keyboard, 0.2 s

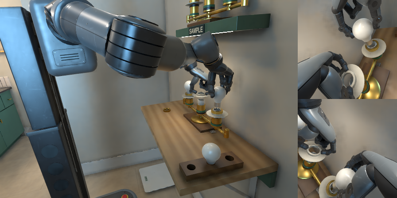R 266 221 653, 0 100 0, 85 0 53, 51, tips 17 13 124, 27 81 124, 6 81 124, -13 42 57. L 237 269 787, -7 100 3, -94 -7 32, 23, tips 17 -19 108, 26 -72 109, 6 -45 64, -13 -42 57. Base. Camera 421, -3 33 94, 100 9 0

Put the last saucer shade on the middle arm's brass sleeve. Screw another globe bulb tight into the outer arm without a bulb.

R> d1 s1 x15 L> x15
